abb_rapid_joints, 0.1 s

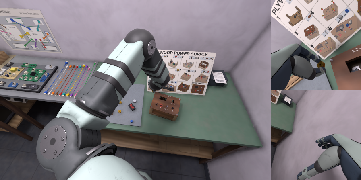R joints 166 -1 -85 100 -79 -37 -11, 332 -454 549, 0 0 -100, 100 0 0, 81, tips 13 -10 103, 18 89 104, 3 90 105, -11 90 102. L joints 112 12 11 93 35 12 32, 553 313 119, -1 -1 -100, -71 -71 1, 5, tips 13 -26 104, 14 -51 106, 5 -38 53, -9 -36 47. Torso joints 838. Base. Head 43 52. Camera 109 50 764, 45 42 -79, 69 -73 0
T_ROB_R: MoveAbsJ [165.6,-1.4,-85.3,100.1,-78.6,-37.2,-10.9], vmax, fine, tool0;
T_ROB_R: g_MoveTo 80.6;
T_ROB_R: Set_thumb [12.5,-10.3,103.3];
T_ROB_R: Set_index [17.8,89.0,104.3];
T_ROB_R: Set_middle [3.3,89.6,105.3];
T_ROB_R: Set_ring [-10.5,89.9,102.2];
T_ROB_L: MoveAbsJ [112.5,11.6,11.0,92.9,34.6,11.9,32.2], vmax, fine, tool0;
T_ROB_L: g_MoveTo 5.4;
T_ROB_L: Set_thumb [13.0,-26.2,104.1];
T_ROB_L: Set_index [13.7,-50.7,105.7];
T_ROB_L: Set_middle [5.5,-37.8,52.8];
T_ROB_L: Set_ring [-8.6,-35.6,47.3];
Set_torso [837.9];
Set_base [0.0,0.0,0.0];
Set_head [43.3,51.9];

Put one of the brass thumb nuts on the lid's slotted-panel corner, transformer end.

T_ROB_R: MoveAbsJ [165.7,-1.4,-85.4,100.2,-78.7,-37.3,-10.9], vmax, fine, tool0;
T_ROB_L: MoveAbsJ [109.1,7.9,13.8,84.8,41.1,4.6,38.7], vmax, fine, tool0;
T_ROB_L: g_MoveTo 0.0;
T_ROB_L: Set_thumb [13.8,-35.7,101.2];
T_ROB_L: Set_index [15.0,-40.5,102.4];
T_ROB_L: Set_middle [5.4,-37.3,53.4];
T_ROB_L: Set_ring [-8.6,-35.3,48.0];
Set_base [0.0,-0.1,0.0];
